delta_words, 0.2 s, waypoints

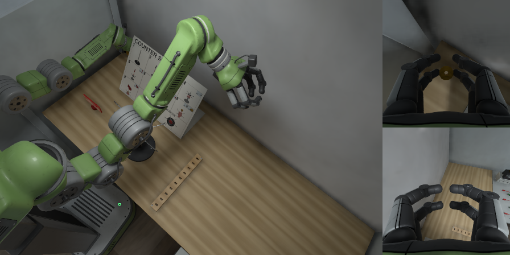R 236 591 377, 76 57 -32, -39 0 -92, 11, tips 19 -14 130, 18 14 130, -18 14 131, -18 -14 131. L -245 1056 952, 9 87 49, 99 0 -17, 22, tips 18 19 147, 18 -19 146, -18 -21 148, -18 22 148. Base. Camera 1938, 7 90 43, 100 -8 0

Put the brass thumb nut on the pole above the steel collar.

R right 1 down 1 tipaway 0 open 1t500500500i500500500m500500499r500500499 L up 5 tipaway 0i500500500m500507498r500491497 B500501500
